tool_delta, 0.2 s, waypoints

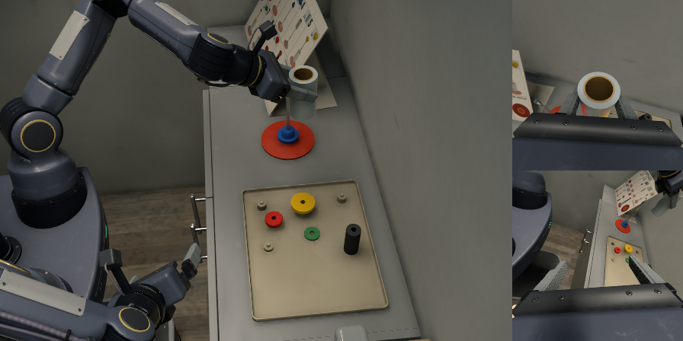R -185 803 486, 7 57 82, 87 -43 23, 110. L 66 768 887, 80 55 24, 29 -1 -96, 56. Base. Camera 1074, -3 76 65, 100 4 0

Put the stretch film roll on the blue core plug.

R500500500500500500500 L507470501502501499488 B500500500
